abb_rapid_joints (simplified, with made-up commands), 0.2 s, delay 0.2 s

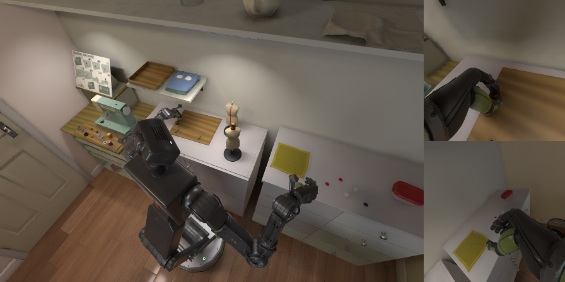R joints 5 48 49 130 53 -94 78, 404 -459 339, 70 42 -58, 51 -86 -1, 27, tips 15 26 124, 21 68 126, 4 68 125, -12 68 121, -28 71 110. L joints 8 54 -5 96 24 -67 81, 504 502 46, 32 -17 -93, -48 -88 -1, 20, tips 15 -29 124, 24 -62 125, 7 -66 125, -10 -40 61, -21 -40 55. Torso joints 474. Base. Camera -101 -452 1147, 42 44 -80, 65 -76 -7
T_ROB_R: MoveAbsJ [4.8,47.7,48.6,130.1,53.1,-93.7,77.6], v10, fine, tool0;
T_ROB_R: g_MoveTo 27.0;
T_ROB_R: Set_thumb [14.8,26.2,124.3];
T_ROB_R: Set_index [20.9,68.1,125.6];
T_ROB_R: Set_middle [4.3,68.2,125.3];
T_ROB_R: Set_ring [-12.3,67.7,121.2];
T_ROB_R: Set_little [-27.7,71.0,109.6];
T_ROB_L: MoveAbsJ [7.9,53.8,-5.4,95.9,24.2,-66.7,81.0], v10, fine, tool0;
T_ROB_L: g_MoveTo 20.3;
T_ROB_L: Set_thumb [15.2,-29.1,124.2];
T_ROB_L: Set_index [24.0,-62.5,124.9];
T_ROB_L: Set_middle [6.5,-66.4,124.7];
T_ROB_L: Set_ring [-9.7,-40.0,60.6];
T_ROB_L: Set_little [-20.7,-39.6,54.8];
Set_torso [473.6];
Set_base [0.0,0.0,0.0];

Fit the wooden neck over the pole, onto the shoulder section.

T_ROB_R: g_MoveTo 27.1;
T_ROB_R: Set_index [20.8,68.7,125.5];
T_ROB_R: Set_middle [4.3,68.1,125.3];
T_ROB_R: Set_ring [-12.2,68.0,121.0];
T_ROB_R: Set_little [-27.5,71.4,109.6];
T_ROB_L: MoveAbsJ [2.9,56.2,-3.9,111.0,15.6,-70.3,87.1], v400, fine, tool0;
T_ROB_L: g_MoveTo 5.3;
T_ROB_L: Set_thumb [16.0,-43.6,119.9];
T_ROB_L: Set_index [22.8,-55.5,122.5];
T_ROB_L: Set_middle [6.4,-59.9,122.1];
T_ROB_L: Set_ring [-9.6,-40.9,56.7];
T_ROB_L: Set_little [-20.9,-40.5,52.1];
